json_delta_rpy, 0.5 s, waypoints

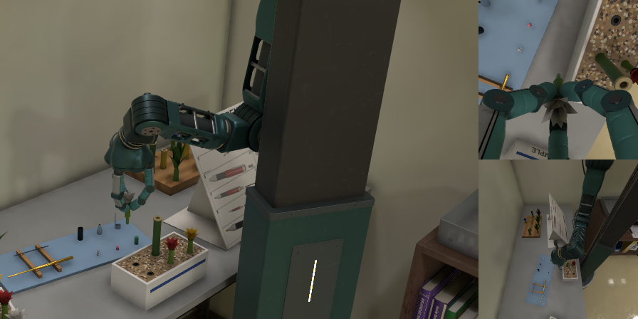R 104 300 169, 1 -1 -100, -98 -20 -1, 4, tips 0 -11 152, 10 6 152, -8 5 152. Base. Camera -1278 756 988, 80 -41 -43, -41 -91 10

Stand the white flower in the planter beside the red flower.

{"arm": {"position": {"x": -103.0, "y": -14.2, "z": -23.8}, "rotation": {"roll": 0.4, "pitch": 0.8, "yaw": 7.7}, "grip": 0.00, "thumb": {"thumb_x": 0.0, "thumb_y": 7.3, "thumb_z": -3.8}, "index": {"index_x": -9.2, "index_y": -5.8, "index_z": -5.3}, "middle": {"middle_x": 10.2, "middle_y": -6.3, "middle_z": -6.3}}, "base": {"forward": 0.1, "left": 0.0, "turn_left": 0.0}}
